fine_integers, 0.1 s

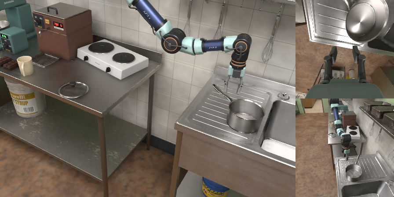R 459 -329 218, 2 -1 -100, 89 -46 2, 45. Base. Camera -205 -1345 932, 20 80 -56, 97 -22 4
45916,-32927,21805,26738,16211,169,4543,0,0,0

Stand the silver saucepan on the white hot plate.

45922,-32945,21823,26728,16208,151,4542,2105,782,-257
